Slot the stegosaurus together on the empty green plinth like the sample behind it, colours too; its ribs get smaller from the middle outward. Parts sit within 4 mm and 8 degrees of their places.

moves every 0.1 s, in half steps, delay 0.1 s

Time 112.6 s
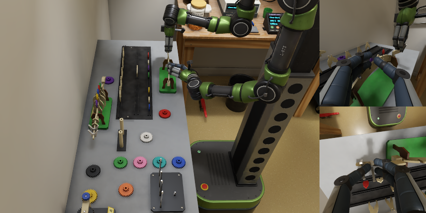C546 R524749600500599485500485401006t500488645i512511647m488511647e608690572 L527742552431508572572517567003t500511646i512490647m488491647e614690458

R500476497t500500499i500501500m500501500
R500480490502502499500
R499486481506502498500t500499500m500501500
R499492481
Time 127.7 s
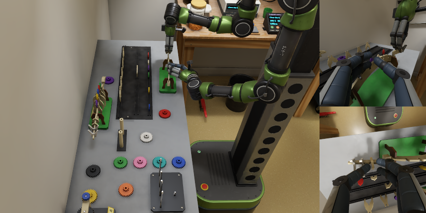C546 R524744595499599484499484401021t500481645i512519646m488519646e610690571 L527742552431507572572518567003t500511646i512490647m488491646e614690459

R501494529508502497500 Lm500503500
R499500523
hold
Lm500503499
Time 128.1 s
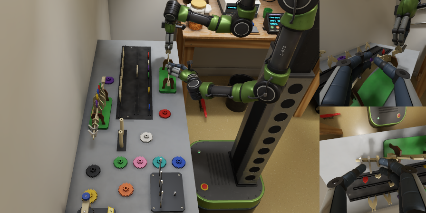C546 R525743600500599488498488401027t500477645i512521646m488521646e608690572 L527742552431507572572518567003t500511646i512490647m488490647e614690459

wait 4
R499502498
hold
hold
hold
R500502500503500498500
R500504500506500498500
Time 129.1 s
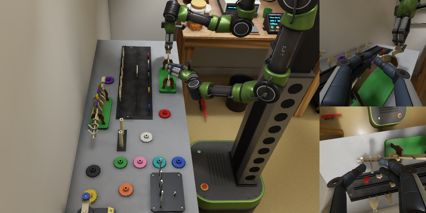C546 R524743600500599488498488401027t500477645i512522646m488522646e608690572 L527742552431507572572518567003t500511646i512490647m488490647e614690459

R500506500506500498500
R500508500 Lm500504499
R502510499
R500512497
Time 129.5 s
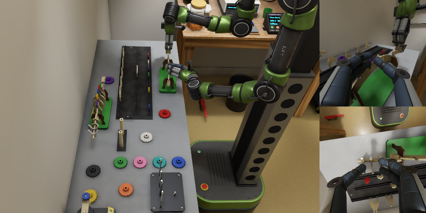C546 R525744600501600491498491400027t500477645i512521646m488521646e608690572 L527742552431507572572518567003t500511646i512490647m488490647e614690459

R502512496
R502514496t500500501i500501501m500501501
R502518496m500502501
R503520498i500503502
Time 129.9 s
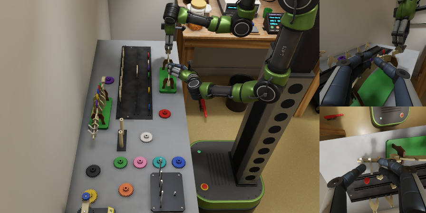C546 R525745599500600491498491400026t500477646i512520645m488520645e608690572 L527742552431507572572518567003t500511646i512490647m488490647e613689459

R503522498m500503502
R503524498m500504502
R502526499i500505503
R503528498i500506503 Lm500503498
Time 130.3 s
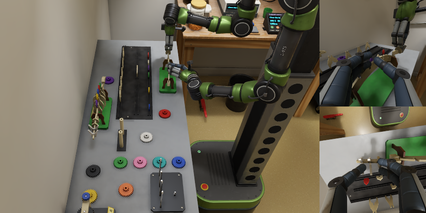C546 R525745599500600490498490400025t500477646i512519645m488520645e609690572 L527742552431507572572518567003t500511646i512490647m488491647e613689459

R503530498i500507503m500505503
R502528496m500506503
R502524496i500508503
Rm500506504
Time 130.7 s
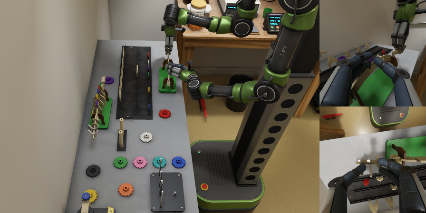C546 R525747599500600490498490401025t500477646i512519645m488520645e609690572 L527742552431507572572518567003t500511646i512490647m488490646e613689459

Ri500509504 Lm500504499
Ri500510504m500507504
R503524498i500511504m500508504
hold
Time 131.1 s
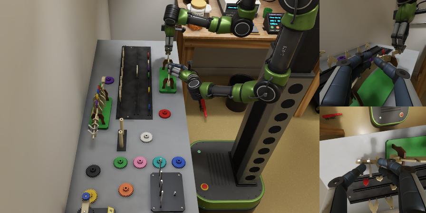C546 R525747599500599490498490401025t500477646i512519645m488520646e609690572 L527742552431507572572518567003t500511646i512490647m488490646e613690459

Ri500512505m500509504
Ri500513505
Rm500510504
Ri500514504
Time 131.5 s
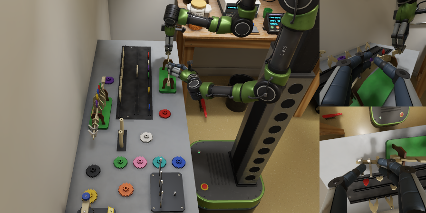C546 R525747599500600490498490401026t500477646i512519646m488520646e609690572 L527742552431507572572518567003t500511646i512490647m488490646e613690459

Ri500514504m500510504
Ri500515504
Rm500511504 Lm500505499
Ri500515503m500511503
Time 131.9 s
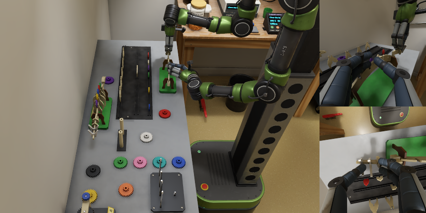C546 R525749598501599490498490401033t500477646i512529649m488527649e609690572 L527742552431507572572518568003t500511646i512490647m488490646e614690459

Ri500498499m500503500
Rt500499500i500491497m500495498
Ri500490497m500492497
Rt500498500i500493498
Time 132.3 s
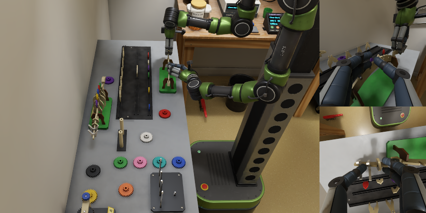C546 R525750598501600491498491400029t500478645i512525647m488525648e609690572 L527742552431507572572518567003t500511646i512490647m488491647e614690459

R500504500496500501500
R500506500494500502500 Lm500503499
R500506500494500502500i500497499m500497499
hold
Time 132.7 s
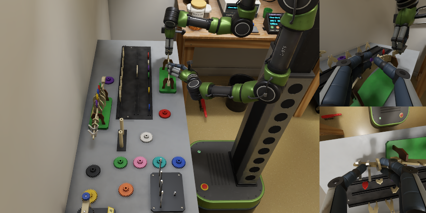C546 R525750598500599489498489401028t500477645i512523647m488523647e609690572 L527742552431507572572518567003t500511646i512490647m488491647e614690459

R501506502497500502500t500498501i500497499
hold
hold
Ri500497500m500497499
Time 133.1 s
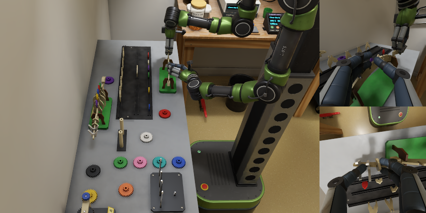C546 R525750598499599488499488401028t500477645i512523647m488523647e610690571 L527742552431507572572518567003t500511646i512490647m488491647e614690459

R501506502499500498500
R500504500
R500502500500500500500t500497501i500496499
R498498501m500497499
R500494503t500498501
R500488503 Lm500502499
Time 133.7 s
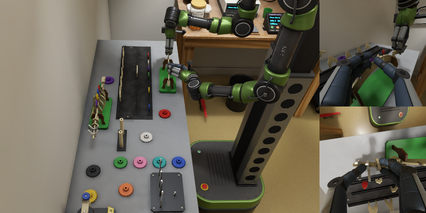C546 R525750598499599489499488401028t500477645i512522647m488522646e610690571 L527742552431507572572518567003t500511646i512490647m488491647e614690459

R500480503
R498476501
R500482500t500501500
Ri500501500m500501500
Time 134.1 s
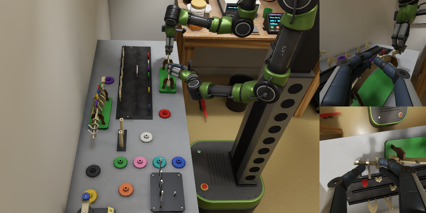C546 R525747598499599488499488401027t500475646i512520646m488520646e610690571 L527742552431507572572518567003t500511646i512490647m488490646e614690459

Ri500502501m500502501
Lm500503499
Rt500501499i500502500
Rt500500499i500502500m500501500
R497482500t500498500i500503500m500502500
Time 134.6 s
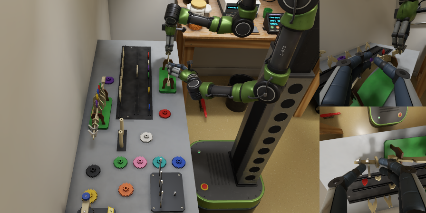C546 R525746598499599488499488401028t500477645i512522647m488522647e610690571 L527742552431507572572518567003t500511646i512490647m488490646e614690459

R497458500500504500500t500498500
R480446497498528501500
R460450492496558505500
R440470489493582510500
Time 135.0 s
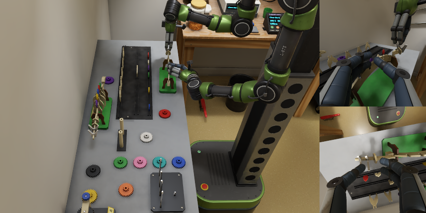C546 R523739597496599488486487402031t500475645i512524647m488524647e606690572 L527742552431507572572518567003t500511646i512490647m488490646e614690459

R431492486492596513500
R430516484492600516500
R434530483492600520500
R435546485493600522500
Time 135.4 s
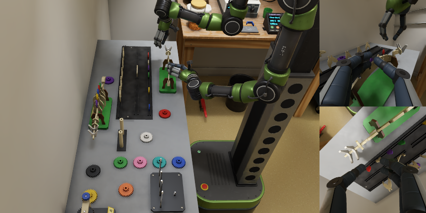C546 R509740594478597491433478429031t500475645i512524647m488524647e595689574 L527742552431507572572518567003t500511646i512490647m488490646e614690459

R435560485494600519500
R439570487494594509500
R447576488493582497500
R463572492495562489500
